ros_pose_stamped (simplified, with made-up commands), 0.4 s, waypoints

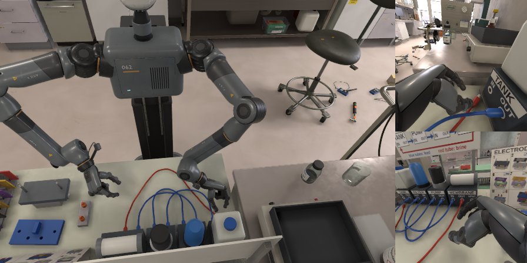R 412 -169 953, 6 67 -74, 100 -10 -1, 19, tips 26 20 124, 26 72 125, 6 40 65, -13 38 59. L 515 259 899, 64 15 -75, 23 -97 0, 13, tips 25 -22 124, 25 -63 124, 6 -40 65, -13 -38 59. Base. Camera 918 36 1937, -61 14 -78, 15 99 6
right_pose: {position: {x: 0.4115, y: -0.1693, z: 0.9530}, orientation: {x: -0.692, y: -0.625, z: -0.267, w: 0.245}}
right_gripper: {position: 0.0195}
right_thumb: {thumb_x: 0.0257, thumb_y: 0.0201, thumb_z: 0.1237}
right_index: {index_x: 0.0258, index_y: 0.0719, index_z: 0.1248}
right_middle: {middle_x: 0.0056, middle_y: 0.0402, middle_z: 0.0646}
right_ring: {ring_x: -0.0130, ring_y: 0.0377, ring_z: 0.0588}
left_pose: {position: {x: 0.5145, y: 0.2591, z: 0.8985}, orientation: {x: -0.929, y: -0.107, z: -0.352, w: 0.043}}
left_gripper: {position: 0.0131}
left_thumb: {thumb_x: 0.0252, thumb_y: -0.0220, thumb_z: 0.1238}
left_index: {index_x: 0.0250, index_y: -0.0632, index_z: 0.1239}
left_middle: {middle_x: 0.0056, middle_y: -0.0400, middle_z: 0.0649}
left_ring: {ring_x: -0.0130, ring_y: -0.0376, ring_z: 0.0590}
base: {forward: 0.0000, left: 0.0000, turn_left: 0.000}

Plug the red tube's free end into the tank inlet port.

right_gripper: {position: 0.0196}
right_thumb: {thumb_x: 0.0264, thumb_y: 0.0201, thumb_z: 0.1238}
right_index: {index_x: 0.0257, index_y: 0.0723, index_z: 0.1245}
right_middle: {middle_x: 0.0056, middle_y: 0.0403, middle_z: 0.0645}
right_ring: {ring_x: -0.0127, ring_y: 0.0377, ring_z: 0.0589}
left_pose: {position: {x: 0.5147, y: 0.2590, z: 0.8986}, orientation: {x: -0.929, y: -0.107, z: -0.352, w: 0.043}}
left_gripper: {position: 0.0190}
left_thumb: {thumb_x: 0.0253, thumb_y: -0.0203, thumb_z: 0.1238}
left_index: {index_x: 0.0260, index_y: -0.0721, index_z: 0.1249}
left_middle: {middle_x: 0.0056, middle_y: -0.0400, middle_z: 0.0648}
left_ring: {ring_x: -0.0127, ring_y: -0.0376, ring_z: 0.0598}
